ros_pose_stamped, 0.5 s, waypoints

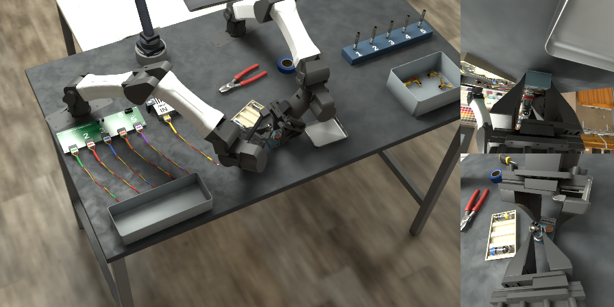R 495 70 56, -18 82 -54, 97 23 2, 18. L 509 110 15, -14 -64 -76, 98 -20 -2, 39. Camera 1328 -773 1467, -47 40 -79, 62 79 3
right_pose: {position: {x: 0.4953, y: 0.0697, z: 0.0558}, orientation: {x: -0.540, y: -0.690, z: -0.306, w: 0.373}}
right_gripper: {position: 0.0177}
left_pose: {position: {x: 0.5086, y: 0.1098, z: 0.0155}, orientation: {x: 0.723, y: 0.597, z: -0.275, w: 0.215}}
left_gripper: {position: 0.0393}

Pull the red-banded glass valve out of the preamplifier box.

right_pose: {position: {x: 0.4960, y: 0.0715, z: 0.0813}, orientation: {x: -0.511, y: -0.685, z: -0.335, w: 0.396}}
right_gripper: {position: 0.0142}
left_pose: {position: {x: 0.5084, y: 0.1117, z: 0.0149}, orientation: {x: 0.724, y: 0.596, z: -0.275, w: 0.212}}
left_gripper: {position: 0.0293}
